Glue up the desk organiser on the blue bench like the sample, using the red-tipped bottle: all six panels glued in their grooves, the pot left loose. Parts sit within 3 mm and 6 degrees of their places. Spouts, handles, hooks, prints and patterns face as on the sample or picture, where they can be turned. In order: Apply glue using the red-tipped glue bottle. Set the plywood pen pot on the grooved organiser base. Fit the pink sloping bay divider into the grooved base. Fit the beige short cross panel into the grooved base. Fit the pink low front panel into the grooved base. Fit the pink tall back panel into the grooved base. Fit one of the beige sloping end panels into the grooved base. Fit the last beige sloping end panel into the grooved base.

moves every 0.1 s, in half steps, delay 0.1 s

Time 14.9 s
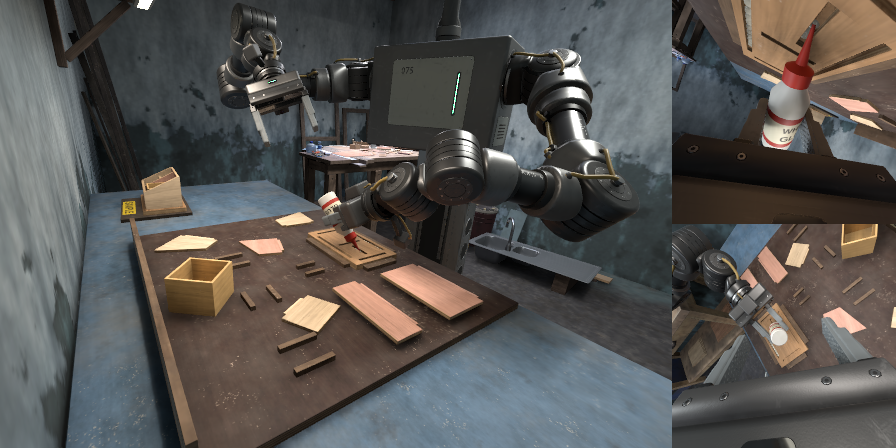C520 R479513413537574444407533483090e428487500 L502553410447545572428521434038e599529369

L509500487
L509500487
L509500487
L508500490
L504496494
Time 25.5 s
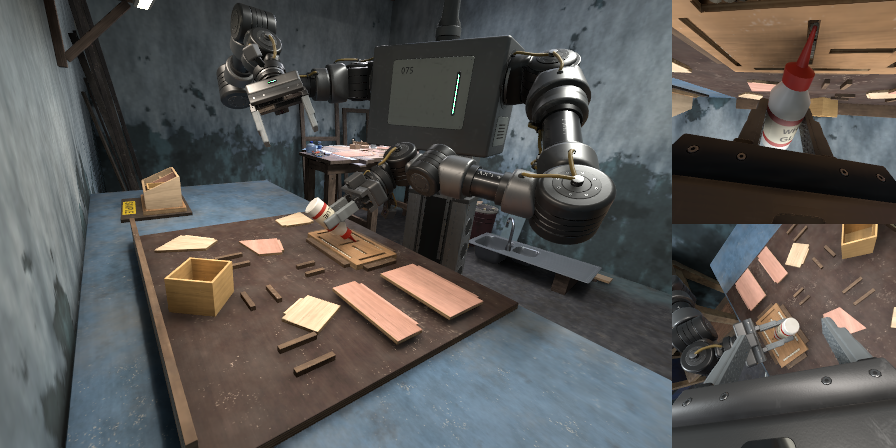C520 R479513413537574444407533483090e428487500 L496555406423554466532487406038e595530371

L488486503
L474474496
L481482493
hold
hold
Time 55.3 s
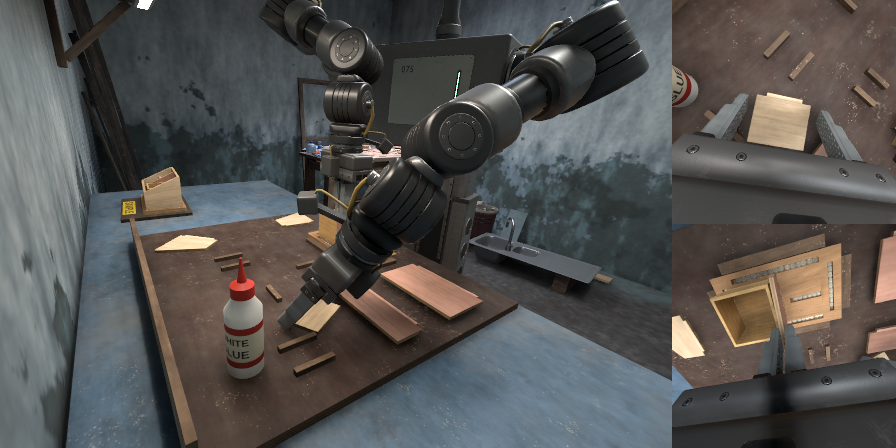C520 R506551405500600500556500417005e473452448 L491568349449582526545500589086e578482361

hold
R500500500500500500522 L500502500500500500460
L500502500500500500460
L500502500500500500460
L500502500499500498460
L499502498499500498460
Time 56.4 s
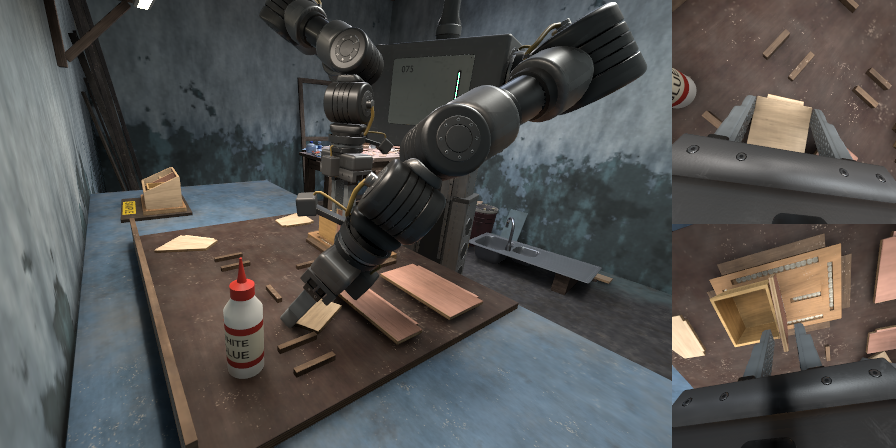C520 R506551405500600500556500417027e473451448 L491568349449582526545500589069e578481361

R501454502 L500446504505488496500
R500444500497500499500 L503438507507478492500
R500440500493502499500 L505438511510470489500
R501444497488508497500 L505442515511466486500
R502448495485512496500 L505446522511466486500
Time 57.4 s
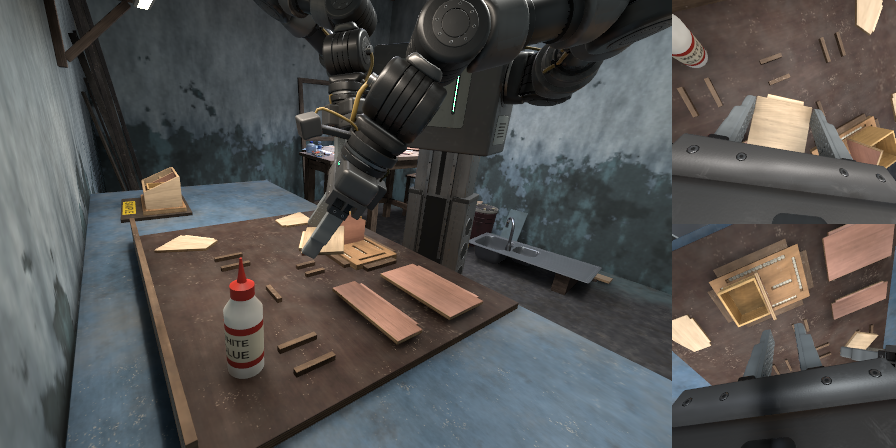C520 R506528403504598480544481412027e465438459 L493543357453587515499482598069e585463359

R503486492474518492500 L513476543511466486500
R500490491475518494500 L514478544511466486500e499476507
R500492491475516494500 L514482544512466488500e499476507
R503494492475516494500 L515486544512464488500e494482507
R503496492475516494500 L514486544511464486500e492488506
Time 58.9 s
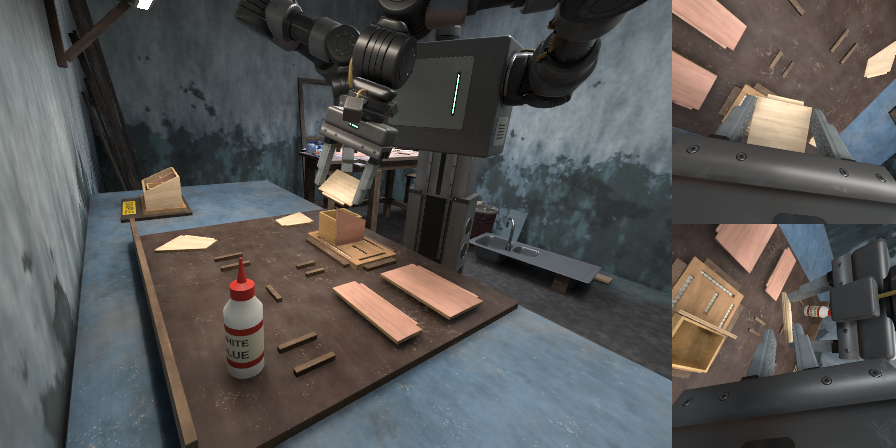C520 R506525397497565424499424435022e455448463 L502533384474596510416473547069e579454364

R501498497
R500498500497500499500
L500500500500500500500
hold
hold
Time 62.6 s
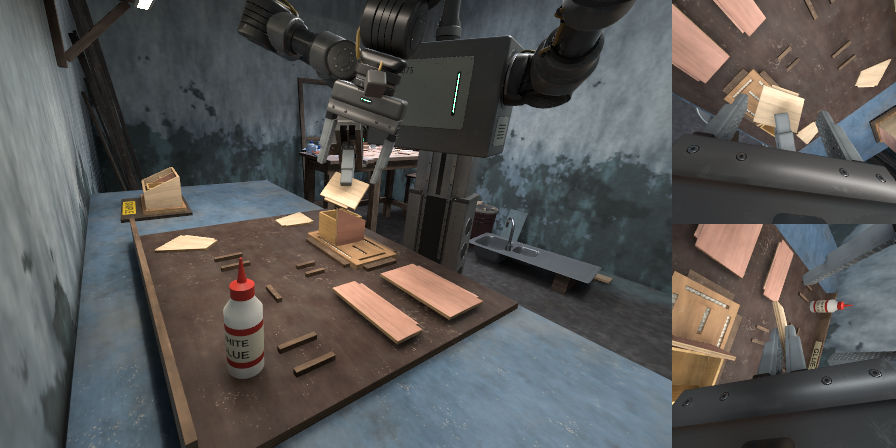C520 R506532390494566426486426435006e457455458 L506524383477597512409474531086e582450363

R515516509519520474500 L513526457517464490500
R516514510521520473500 L514530450517464490500
R517514512520522471500 L515536445518464492500
R517516512518522472500 L516540442518466492500
R518518511519522474500 L517546442518466492500e508532490
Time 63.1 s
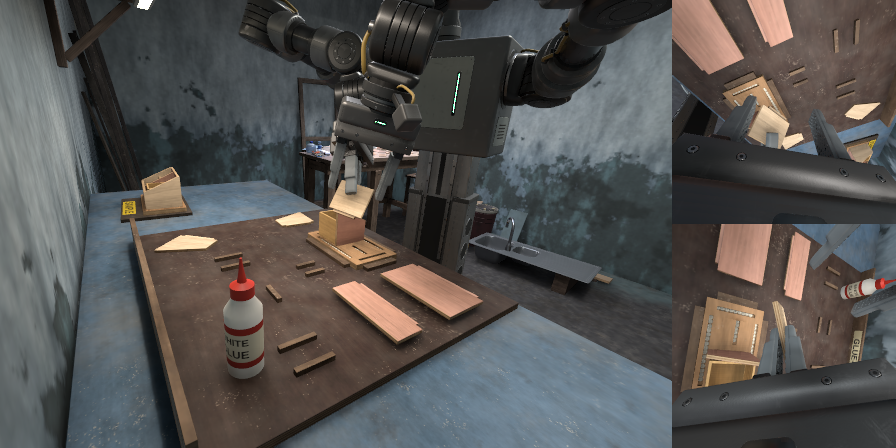C520 R510537393500580440454447429006e458456457 L509531371480595522402480495067e585457360

R518518511519520474500 L515552445516464493500
R518520511519520474500 L514560450516464493500
R517524512520520471500 L512566455518464492500
R515526509520520471500 L508572465516466491500
R512532508519520474500 L506576475516468491500
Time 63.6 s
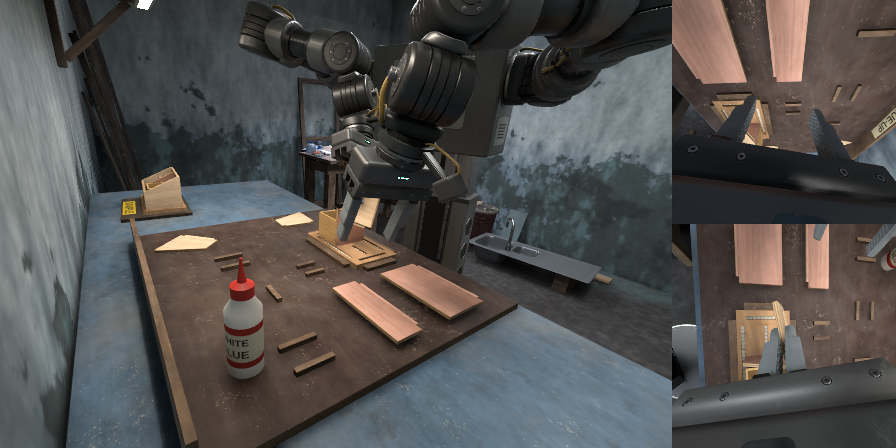C520 R515542396510588454431473433006e457461457 L513545357478593531408491462067e585468358

R510536508517520475500 L504564485513474494500
R508538507516518477500 L502546490509482496500
R502538510512514483500 L501524497504490498500
R498532510507508490500
R496524511502504495500
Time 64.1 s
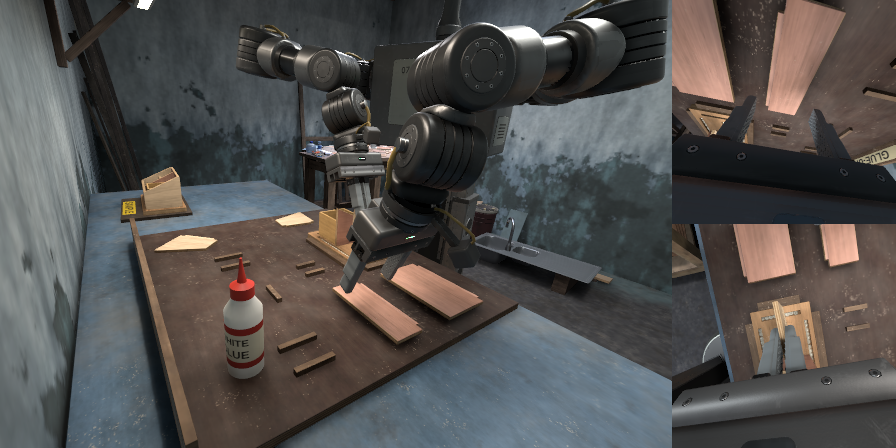C520 R517551398522591465418498443006e454471458 L514559353477591535417500444067e583479359

R497514508
R498506505
hold
hold
hold
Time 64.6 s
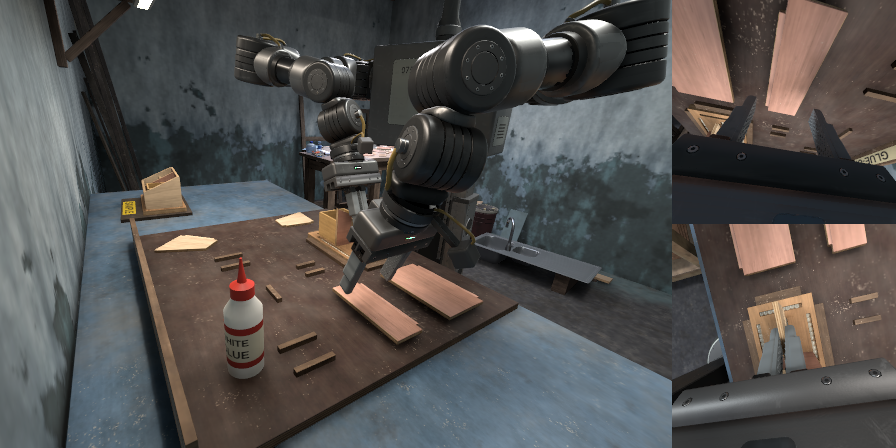C520 R516555399524591465417500444006e452475459 L514559353476591535417500444067e583479358

hold
hold
hold
L498498501
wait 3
R495500504
R494502505e495494504
R494504505
R497506503
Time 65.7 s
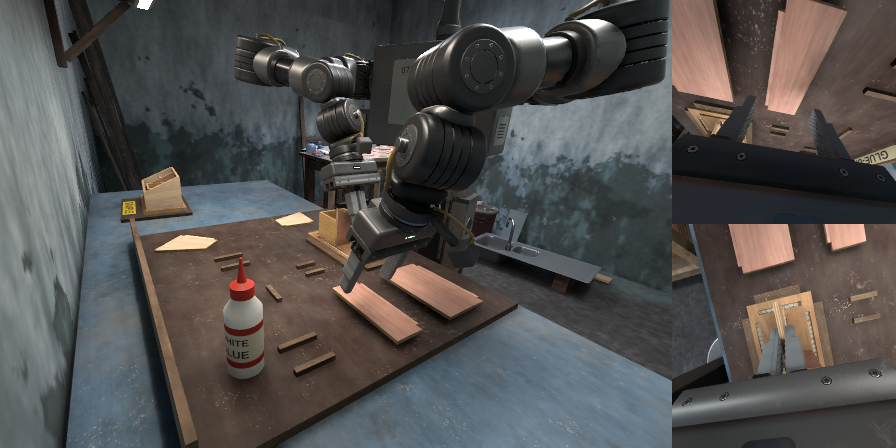C520 R515555400524591465417500444006e452474460 L514559353476591535417500444067e583479359

R501510502
R500510500 L500500500
R500510500
R500508500
R500506500
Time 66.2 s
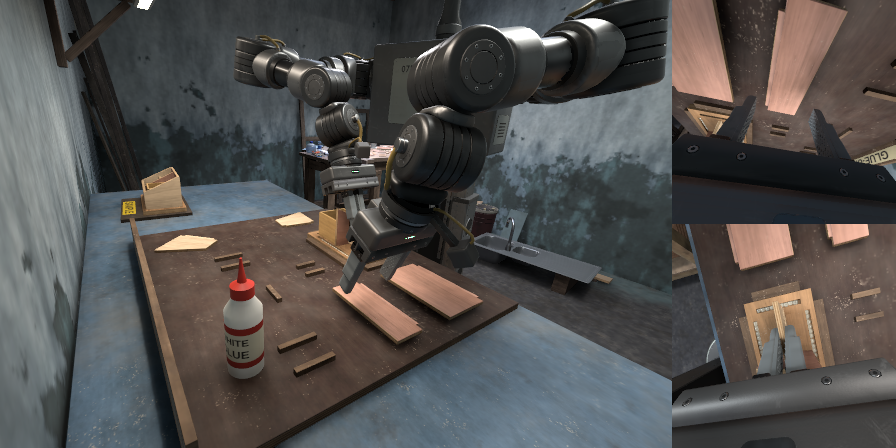C520 R515557400524591465417500444006e452476460 L514559353476591535417500444067e583479359

R500504500
hold
hold
L499508503
L496516506
L493526510
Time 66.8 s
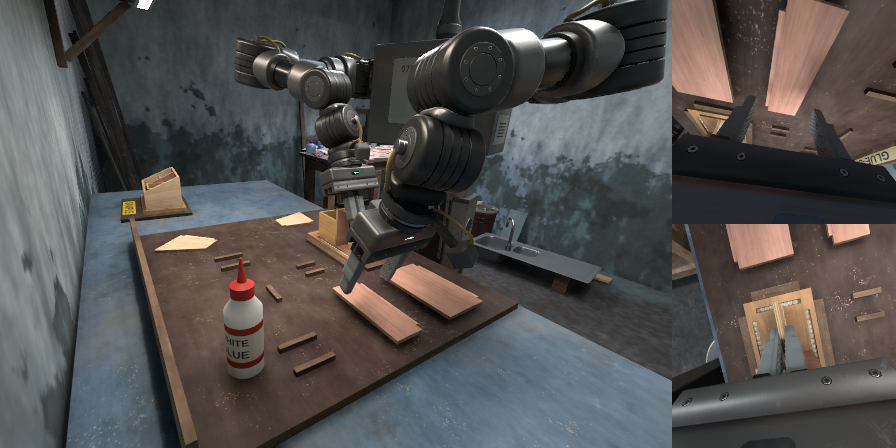C520 R515558400524591465417500444006e452476460 L514560354476591535417500444067e583479359

L491532513
R500502500 L492530512
R500500500 L495522509
L497510503
hold
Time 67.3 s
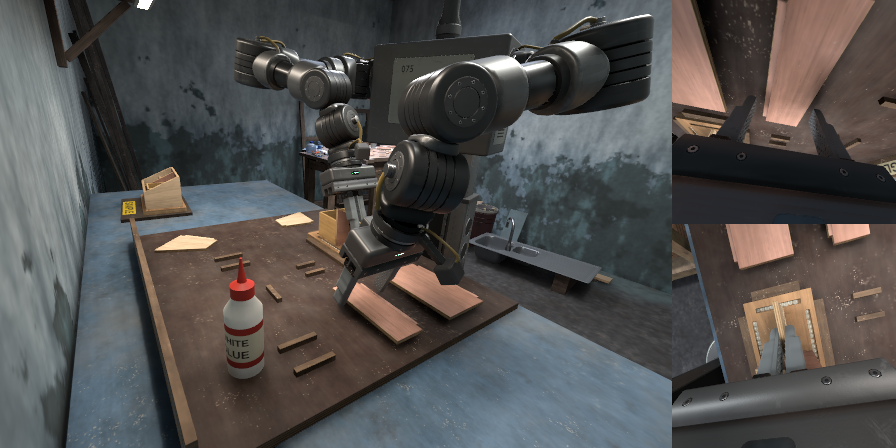C520 R515558400524591465417500444006e452476460 L512567356476591535417500444067e582483359

hold
R500500500500500500521 L500500500500500500460
L500500500500500500460
L500500500500500500460
L500500500500500500460
R500498500 L500498500500500500490
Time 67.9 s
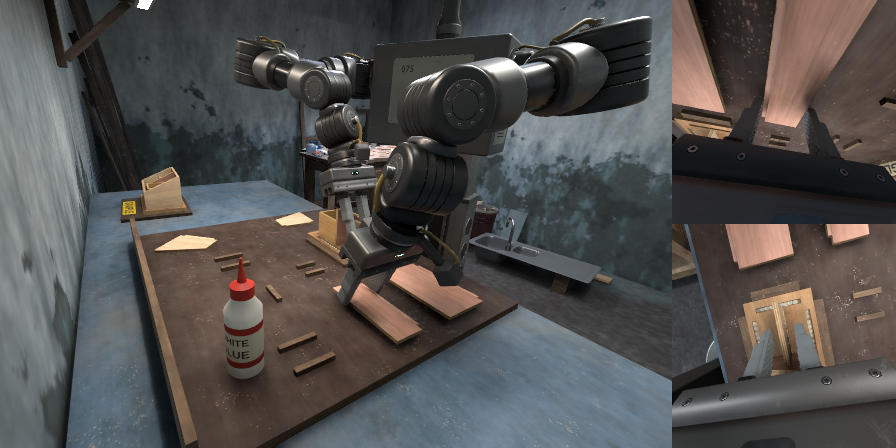C520 R515558400524591465417500444027e452476460 L512567357476591535417500444051e581484360

R499488503 L501490502500500500490
R496472506 L501478502500500500490
R494452511 L499456503499502507500
R492434512501500497500 L497436508497504512500
R491422509506504493500 L500424520495508522500
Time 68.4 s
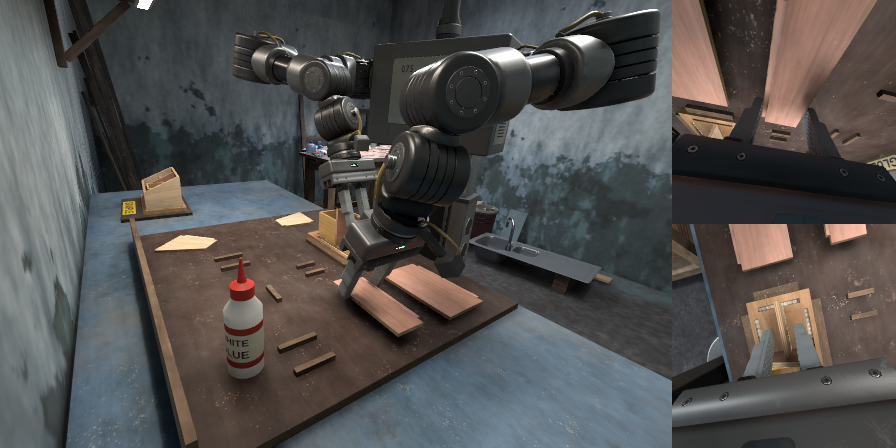C520 R514554401524590465417500444027e451472461 L512564357476591535417500444050e583481359

R490418502511510486500 L500424533494510529500
R489424490515514480500 L501434546494510536500
R483432477520518476500 L502444558494510536500e588508480
R475446465522518475500 L504458571492512536500e585518488
R470458459521518473496 L503468580492512536500e570524490
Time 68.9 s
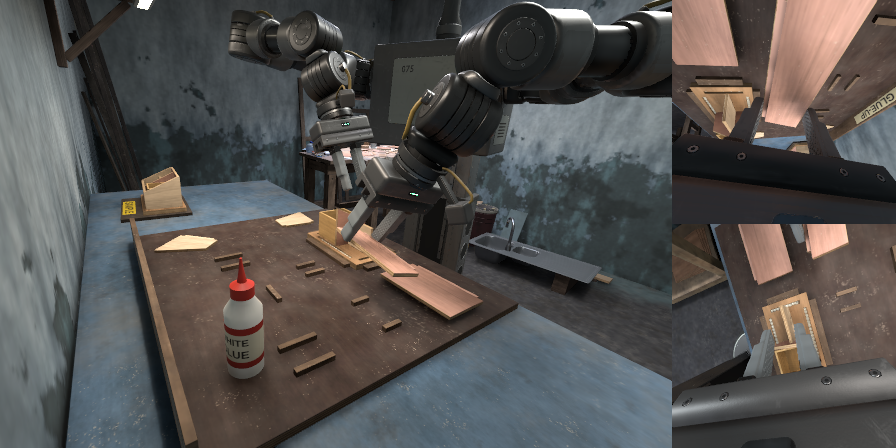C520 R511533400533590471413517453027e448462466 L512545366456584532416474452050e604479353

R467470456521518473500 L504480582495512537500e566536496
R466478454521520473500 L504488582495512537500e559540499
R469486455521520473500 L505494574492512536500e550548504
R472492458521520473500 L505500568492510536500e545552506
R478492466520518476500 L502504554494510536500
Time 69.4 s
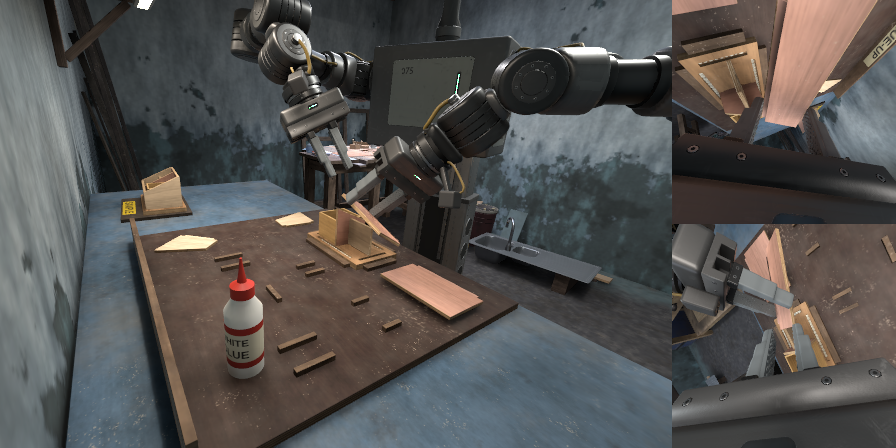C520 R503525389550584481415545474023e450462463 L513540386434568532425445463050e620487352

R486496474518518476500 L502506543493510534500
R503508479516514482500 L501502526495508527500
R522526486511510486500 L501502513497506517500
R538542487 L501502506498504510500
R545552488
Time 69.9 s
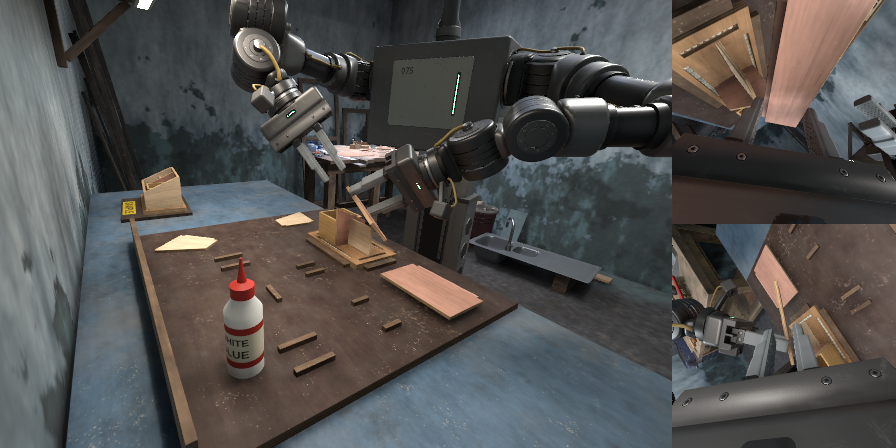C520 R502526382563576486423563493023e456467457 L513540395421551535439426471050e628498354

R540546491
R528532494
R514516498
hold
hold
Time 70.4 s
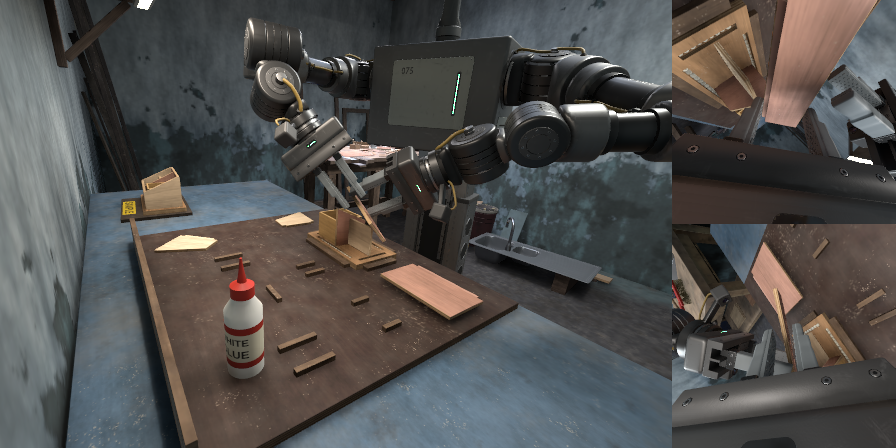C520 R510536380564576486423564494023e459474454 L513541396421550535440425472050e628499354

hold
hold
R506506499
R513514499
R521522497
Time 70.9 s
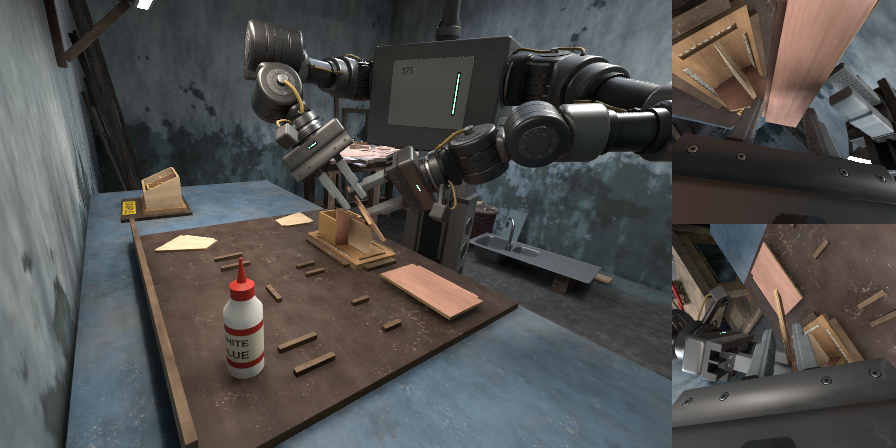C520 R511537380564576485423564494023e459475454 L513541396421550535440425472050e628499354

R524526496500502500500
R524526496
R519518498499502498500
R508510499
hold
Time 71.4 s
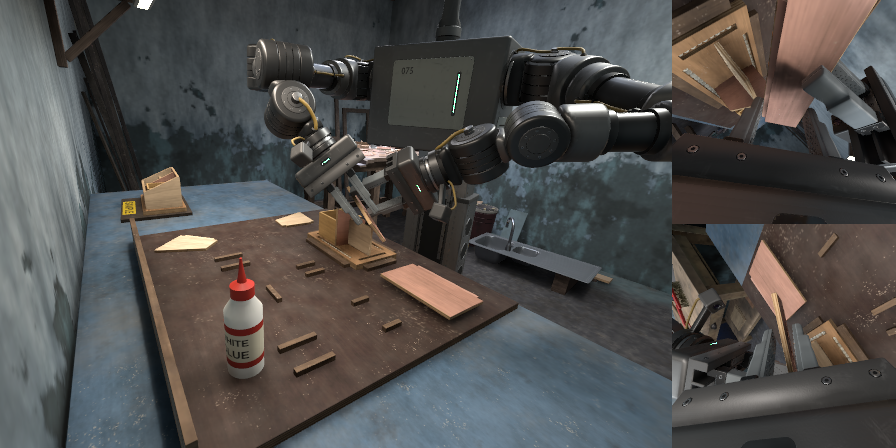C520 R516543379564575484423564494023e461479452 L513541396421550535440425472050e628499354

hold
R501500502500500500478
hold
hold
hold
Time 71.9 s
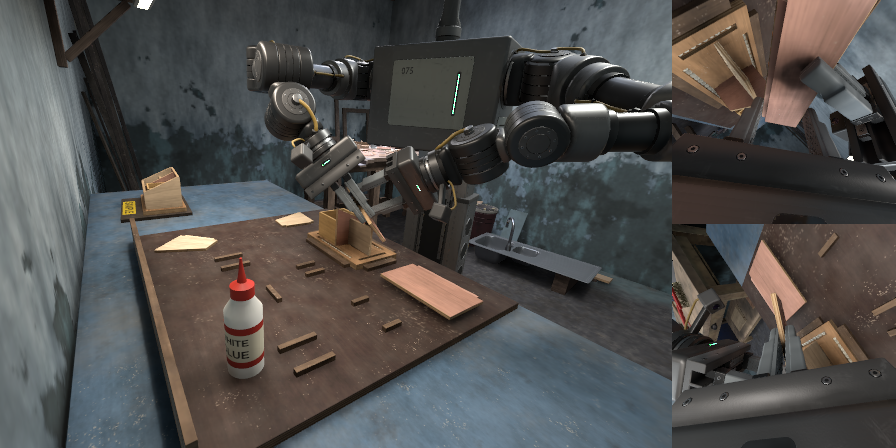C520 R516543379564575484424564494006e460480452 L513541396421550535440425472050e628499354

R500498500 L500500500500500500517
hold
hold
hold
L502498499
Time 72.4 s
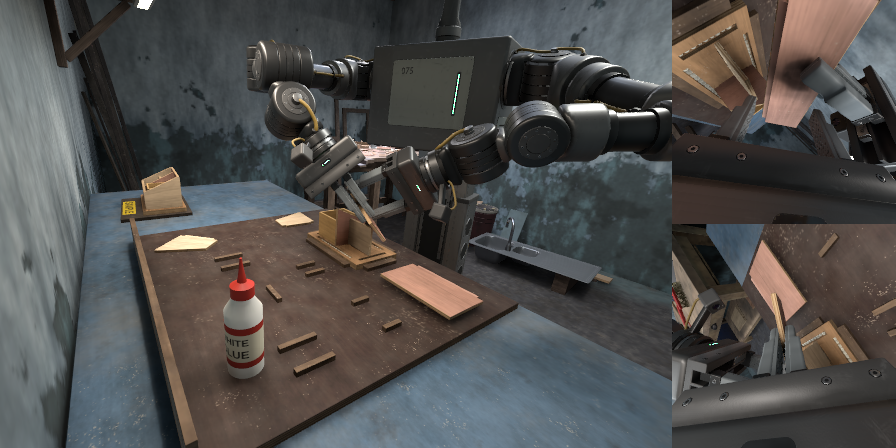C520 R516543379564575484423564494006e461480452 L513541396421550535440425472067e628499354

L510492498
R501500502498500501500 L521486493
R502500504496496506500 L536478483501498497500
R501498508493492510500 L544474480501498493500
R505494520488488517500 L540480477503496483500
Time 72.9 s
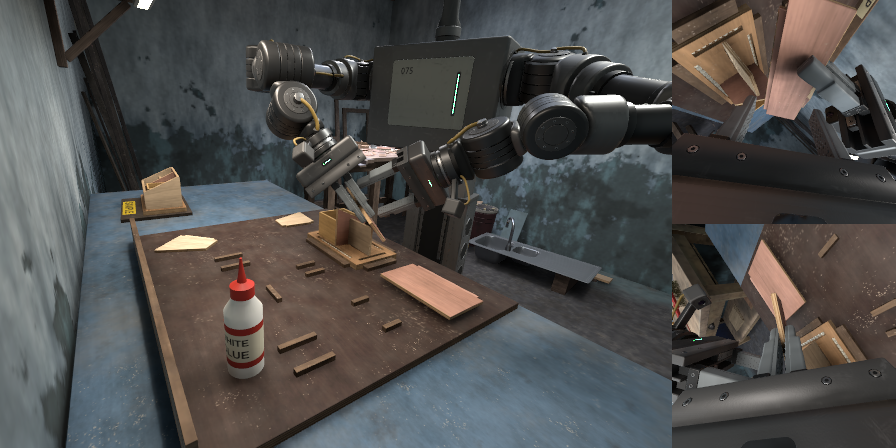C520 R516543379563576484423563493006e460480452 L517538394421551535440426471067e633497354

R508492532484484523500 L531490477505492473500
R512490545481482526500 L523500474507490466500
R518488558479480527500 L522508470508490464536
R522488567479480527500 L526514462509488461500
R525490570481480526500e482466519 L531520457509488461500
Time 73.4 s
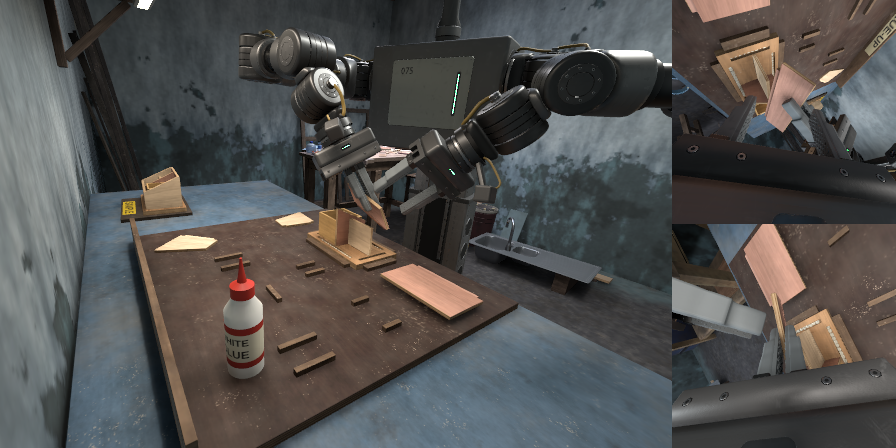C520 R519541390548585479414542471006e455474457 L526537386434568533425445462068e634487353

R525492570481480526500e491464513 L533528452509488461500
R524496568479480527500e495466509 L533534452509490461500
R518504558479480527500 L533544456507490462500
R514512546481480526500 L530550460507488462500
R510526531486484522500 L525562469508488464500
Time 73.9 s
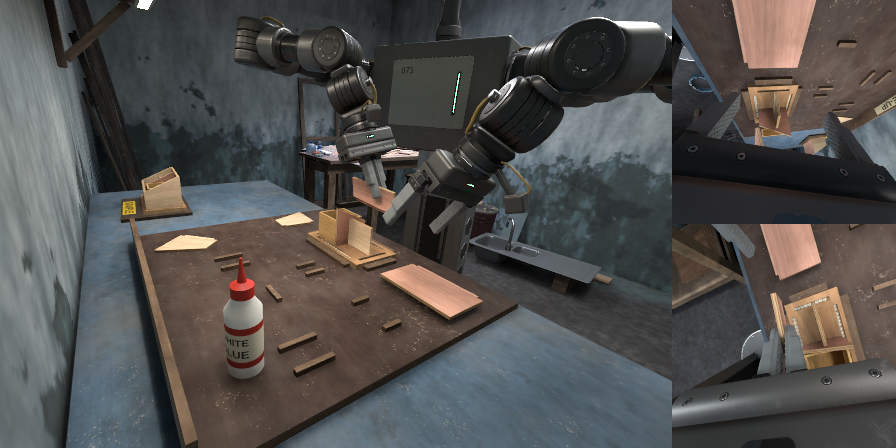C520 R525540406531590470414513451006e452466460 L535545375457584533416476451103e627480351

R506540517489488518500 L520564476508490465500e444502497
R501556508 L515558484506492471500
R499562503497496503500 L507542490502494479500
R495556498 L504524498
R491544495498500501500 L501506502500500496500
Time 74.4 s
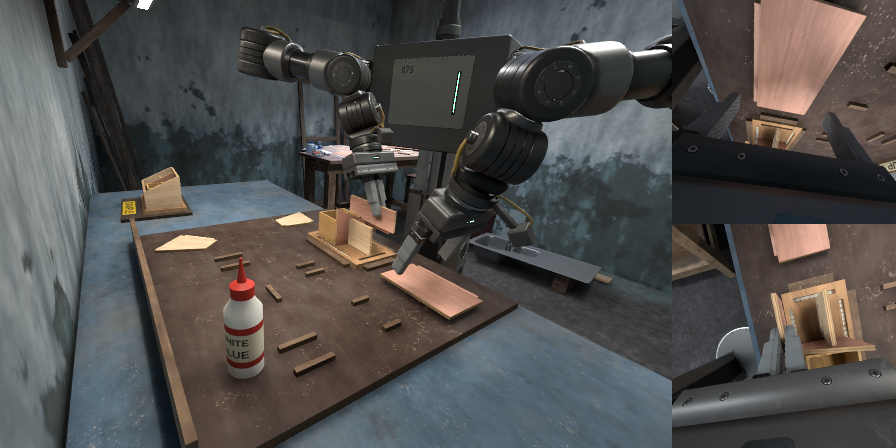C520 R526552410524591466417501444006e455471457 L539559370476591535417499444103e616481351

R491528495 L503500501
R494516496 L502498499500500500500
L500500500
hold
hold
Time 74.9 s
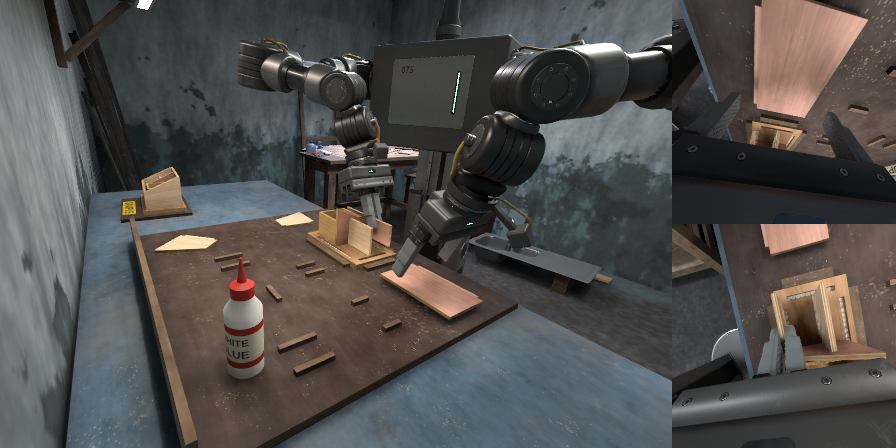C520 R524558408524591465417500444006e454478457 L539559370477591535417500444103e615482351

hold
R496500500
R493500499
R493502499
R497504499
R500508500
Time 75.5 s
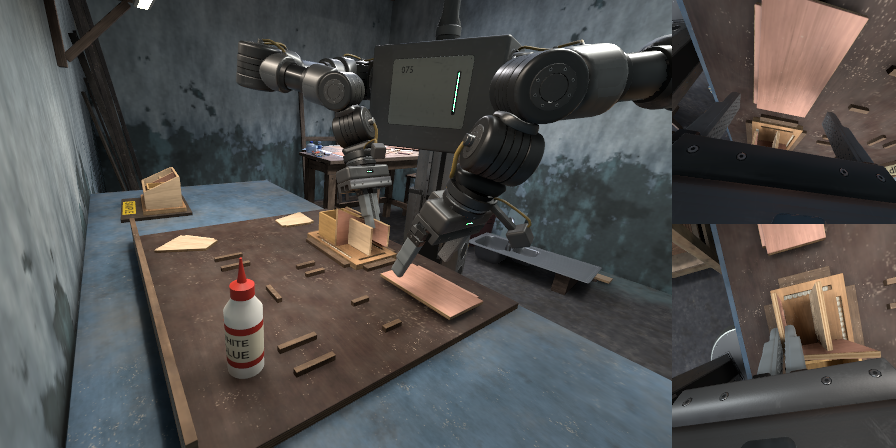C520 R523558408524591465417500444006e454478458 L539559370477591535417500444103e615482351

R500510500
R500510500
R500508500
R500506500
R500504500
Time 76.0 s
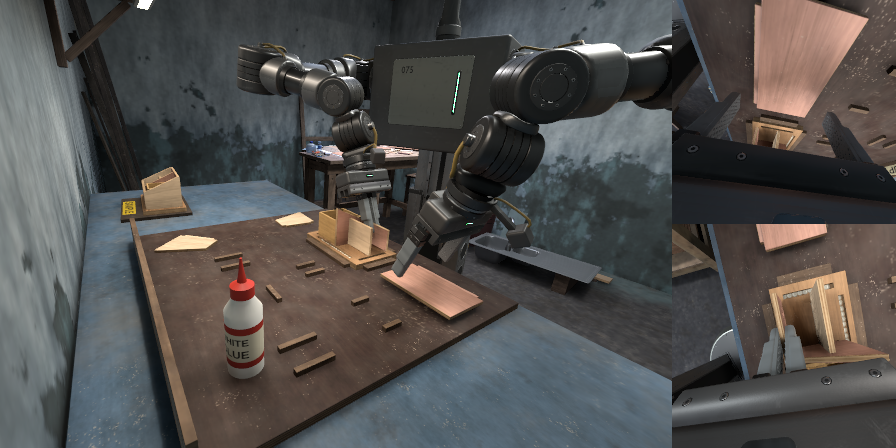C520 R523560408524591465417500444006e454480458 L539559370477591535417500444103e615482351

hold
hold
L499508503
L496516506
L494526511
L491530513
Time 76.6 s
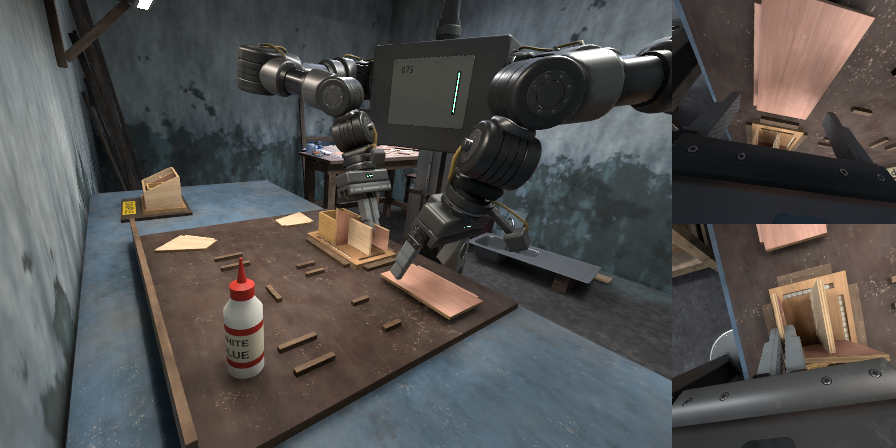C520 R523560408524591465417500444006e454480458 L538561371477591535417500444103e614483351

R500502500 L492528510
R500500500 L493522508
L497512503
hold
hold
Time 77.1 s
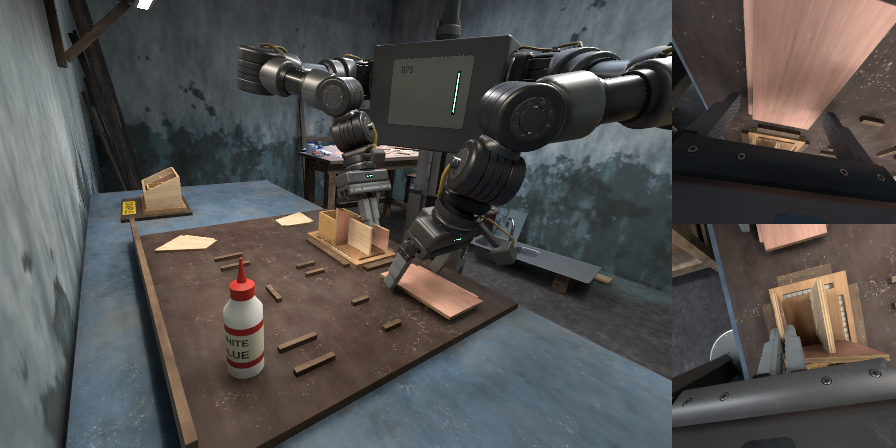C520 R523560408524591465417500444006e454480458 L537567373477591535417500444103e612487352

R500500500500500500512 L500498500500500500460
L500500500500500500460
L500500500500500500460
L501500502500500500460
L501500502500500500490
L500500500500500500490
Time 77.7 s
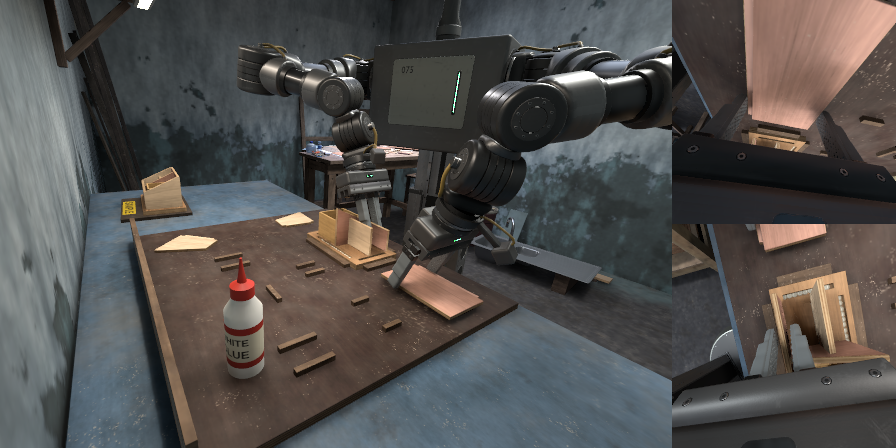C520 R523560408524591465417500444017e454480458 L537567373477591535417500444086e612487352

R501498502 L500498500500500500490
R499488503 L500488500
R496474506 L498474501498500501500
R493452510 L496454502495502504500
R491434513499502498500 L492438501489506509500
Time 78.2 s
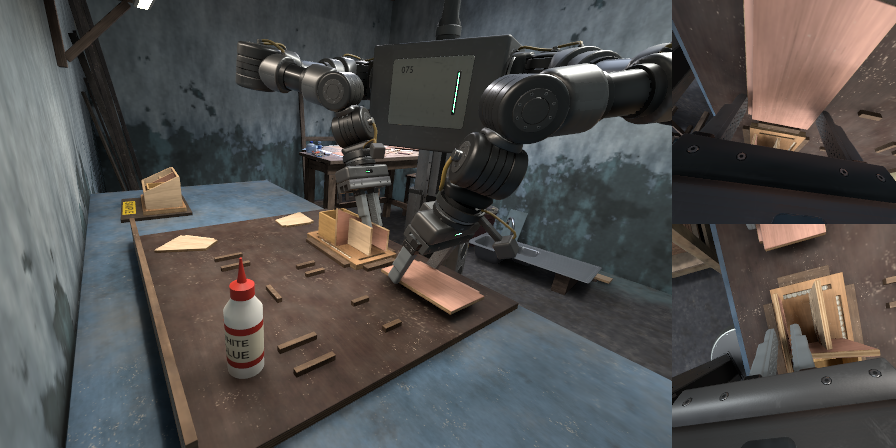C520 R523557409524591465417500444018e453478459 L537563373476591535417499444086e613485352

R487420506500502491500 L484430503482512515500
R482414495501502484500e469448538 L476430506475518518500e508454499
R470414477503502477500 L465438509474520521500e499456498
R459420459502502471500 L455448512472518521500e489470500
R447434445501502469500 L446460516472518521500e477482502
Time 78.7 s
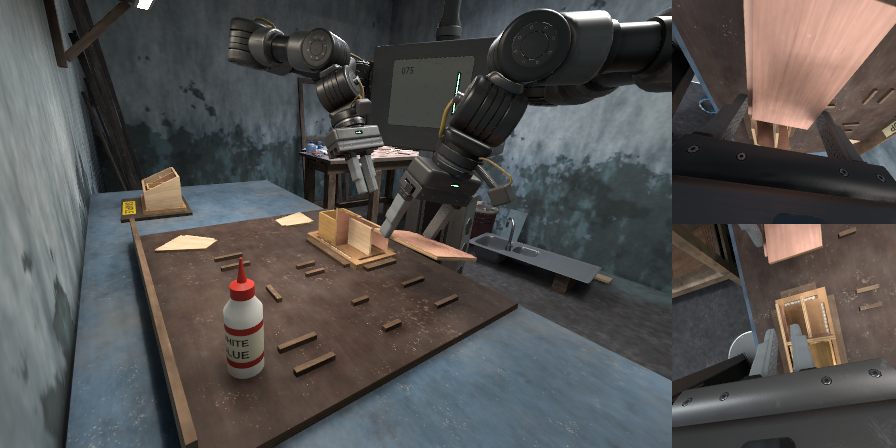C520 R518536407534587465417511446018e447466466 L531547374466592521412477457086e615475351

R435450435502504471505 L442470518472518521500e470490502
R430462429502504471500 L438478519472518521500e466494502
R429472427502504471500 L439484521472518521500e460500505
R429476427501504469500 L439490521472518521500e465502505
R430480429501504469500 L441494520473520523500
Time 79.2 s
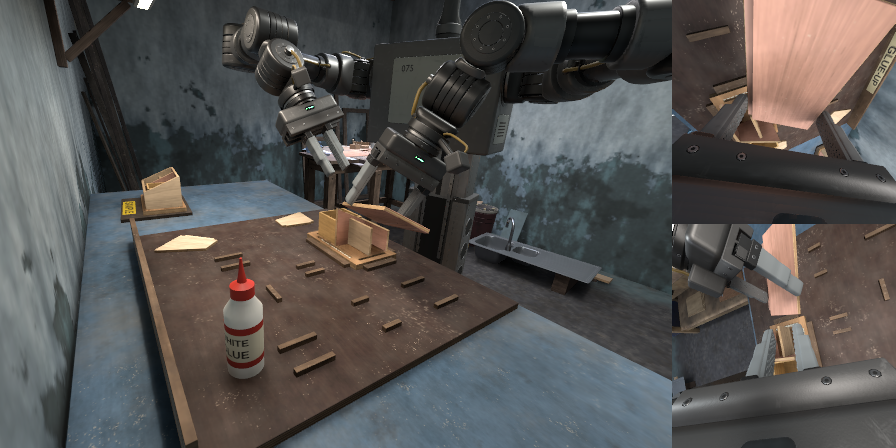C520 R501525390555576466421534448023e441467473 L516540379451587506414453480086e607473352

R437478434502504466500 L445496519473520523500
R455478444500504467500 L452498515472518521500
R485494458501504473500 L464504512472516521500
R512508468501504482500 L474504510474516521500
R525516478500502491500 L483502506480514518500
